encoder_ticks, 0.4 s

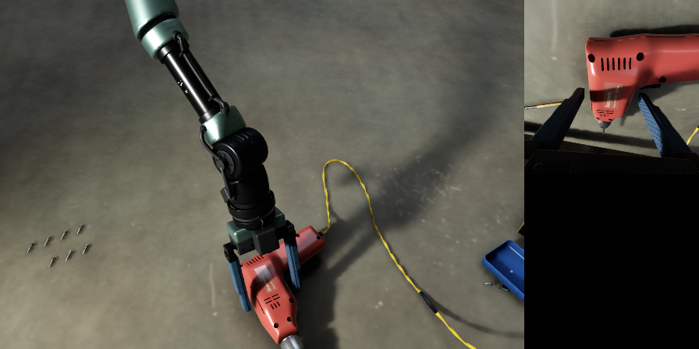R joints 47 49 -106 48 51 -31 27, 570 -109 48, 42 -1 -91, 2 100 0, 80. Torso joints 35. Camera 885 -282 713, -61 30 -74, 45 89 0
2583,2611,847,2597,2629,1696,2352,80,35

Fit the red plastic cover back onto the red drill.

2704,2677,824,2833,2563,1566,2438,80,35
